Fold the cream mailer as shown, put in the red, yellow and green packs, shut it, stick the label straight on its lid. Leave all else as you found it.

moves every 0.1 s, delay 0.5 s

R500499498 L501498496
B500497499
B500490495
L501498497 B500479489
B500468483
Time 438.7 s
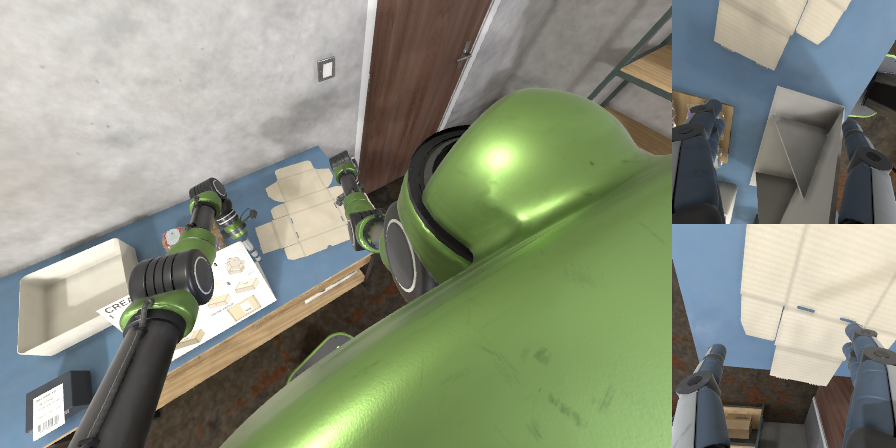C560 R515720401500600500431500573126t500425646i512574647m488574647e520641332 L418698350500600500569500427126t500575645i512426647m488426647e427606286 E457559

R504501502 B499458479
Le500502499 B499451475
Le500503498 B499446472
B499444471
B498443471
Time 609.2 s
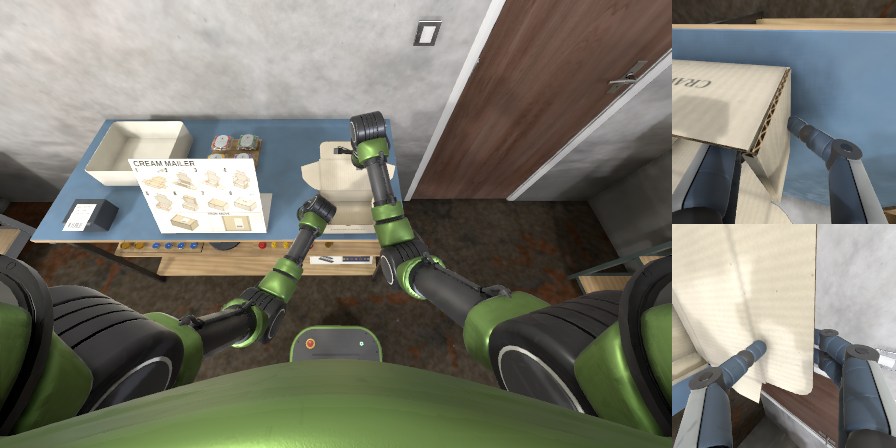C562 R517658409500564577500423564039t500472646i512527647m488528647e539639299 L480717373521591535402518511004t500510644i512489645m488490645e453651273 E500562

R500505489520500500500t500504498i500496498m500497498
R500510489524500500500t500510495i500491496m500492496
R500513491526500500500t500517491i500484493m500484493
R500514493526500500500t500518491i500481492m500481493
R500517494526500500500t500515493i500479492m500480493
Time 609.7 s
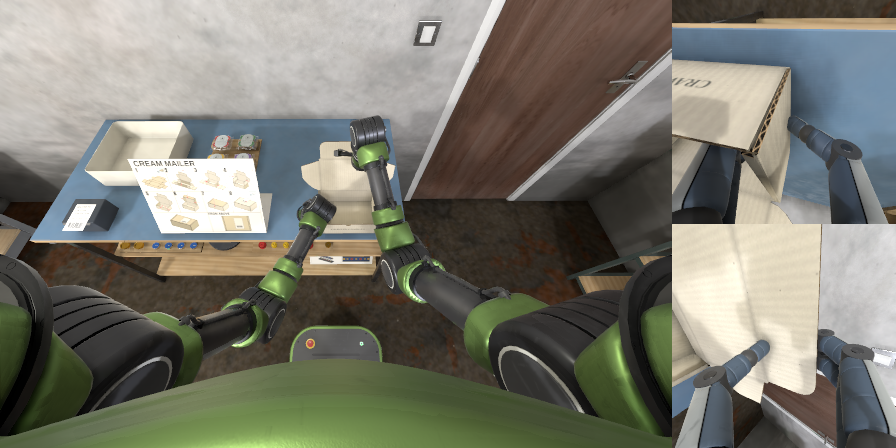C562 R517658408500560580500420560028t500477646i512522648m488522648e539640297 L480717374521591535402518511004t500510644i512489645m488490645e453651273 E500562

R500516496526500500500t500509497i500484495m500485495
R500515496527500500500i500489497m500489497
R500513496527500500500t500508498i500489497m500489497
R500512496527500499500t500508498i500488496m500488496
R500510496527500499500t500508498i500487495m500487495
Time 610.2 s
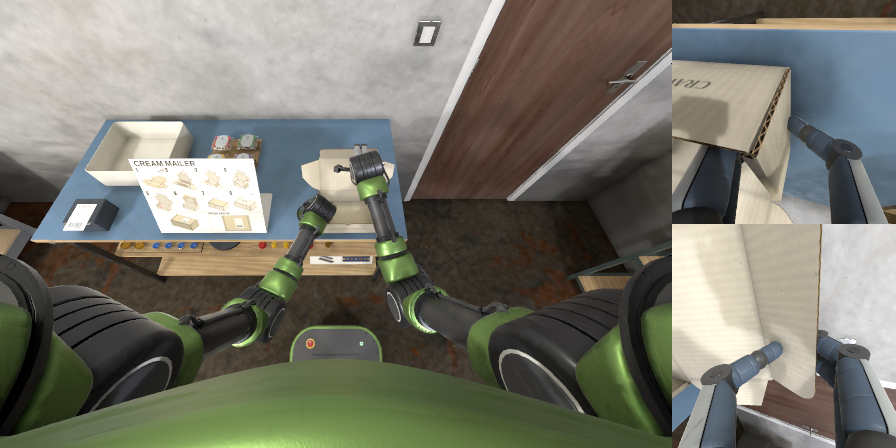C562 R517660406500532595500405532005t500491639i512513643m488513643e542649281 L480717374521591535402518511004t500510644i512489645m488490645e453651274 E500562

R500509496527500500500i500486495m500486495
R501508497527499500500i500487495m500487495
R500507497526499500500t500507498i500488496m500489496
R500506498523499500500t500505499i500491496m500491496
R499505498520499500500t500503500i500492497m500493497
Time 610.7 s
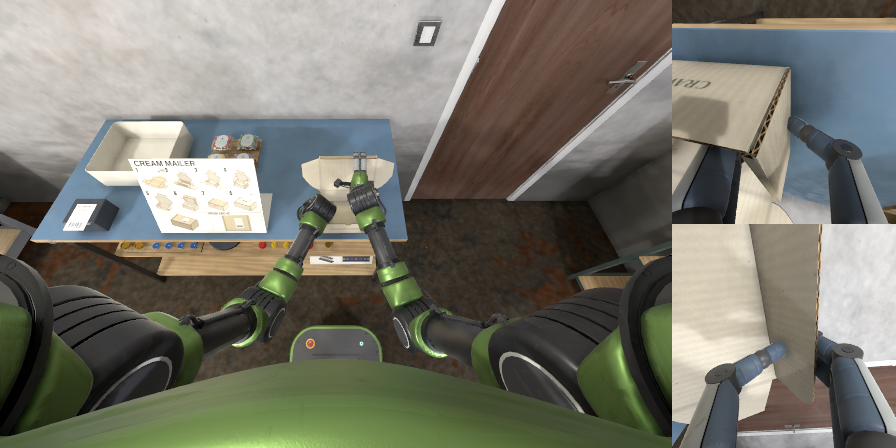C562 R517664405501497600500400497000t500493640i512510644m488511644e546653268 L481717374521591535402518511004t500510644i512489645m488490645e453651274 E500562

R499504499518499500500t500501501i500495498m500495498
R498502499513499500500t500499501i500496498m500496498
Rt500498502i500497499m500498499
Rt500497502i500498499
R500499499502500500500t500497502m500499499
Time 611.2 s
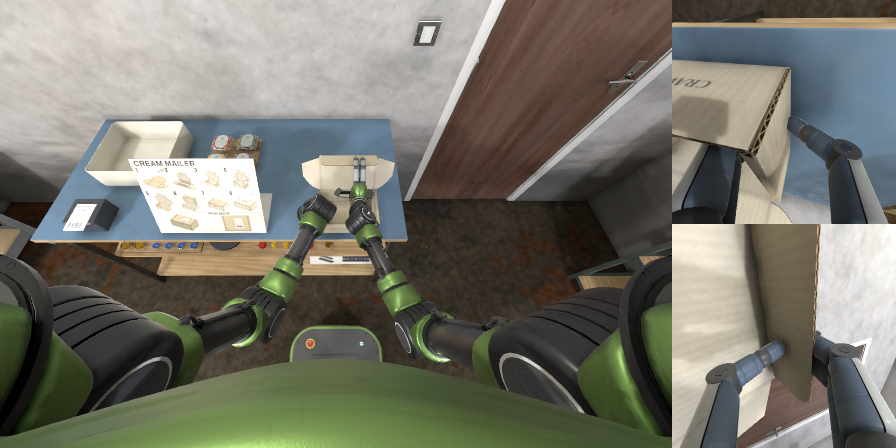C562 R518667404501465594499406465000t500492641i512510645m488510645e547653266 L481717374521591535402518511004t500510644i512489645m488490645e453651274 E500562

Ri500499499
Rt500498501m500500499
hold
Rt500501500i500497499m500497499
R501498499499500500500i500498500m500498500
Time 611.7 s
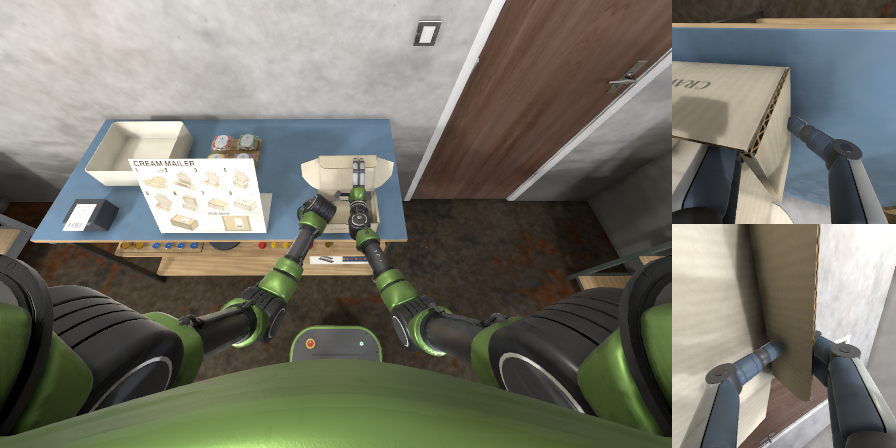C562 R517668403500451587500413451003t500490643i512510645m488510645e545653269 L480717374521591535402518511004t500510644i512489645m488490645e453651273 E500562

R501495497495500500500t500501500i500499500m500499500
R501491495491500500500t500499500i500501500m500501500
R500489494488500500500t500497500i500502500m500503500
R500487493486500500500t500496500i500504500m500504500
R499487494485500500500t500493500i500506500m500506500
